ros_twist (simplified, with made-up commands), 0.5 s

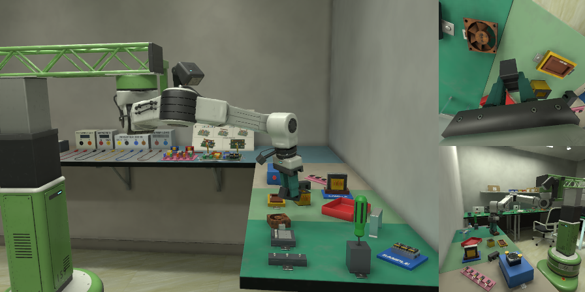R 851 -99 936, 13 13 -98, -51 86 5, 29. Base. Camera 713 -1229 1275, -8 98 -16, 100 8 -2

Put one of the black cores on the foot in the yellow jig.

twist: {linear: {x: -0.025, y: 0.097, z: -0.003}, angular: {x: 0.17, y: -0.07, z: 0.71}}
gripper: {position: 0.019}
cmd_vel: {linear: {x: 0.000, y: 0.000}, angular: {z: 0.000}}
